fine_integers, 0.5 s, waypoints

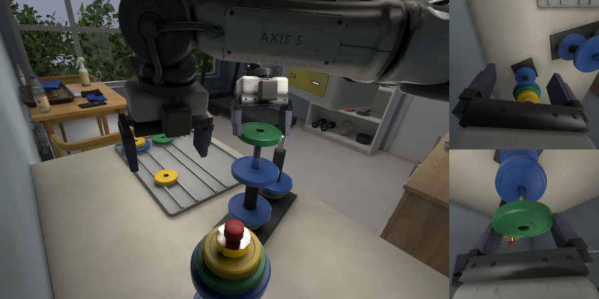R 407 279 293, 8 37 -93, -98 20 0, 91. L 606 349 308, 3 -17 -99, -99 -14 0, 94. Base. Camera 639 658 479, -33 -81 -48, -94 35 6
40731,27921,29263,-17850,21855,3423,9066,60571,34873,30762,22838,-19834,1968,9384,0,0,0

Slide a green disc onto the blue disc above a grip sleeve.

40740,27899,28704,-17889,21880,3461,8068,60644,34881,30792,22838,-19835,1974,9384,-16,-5,3
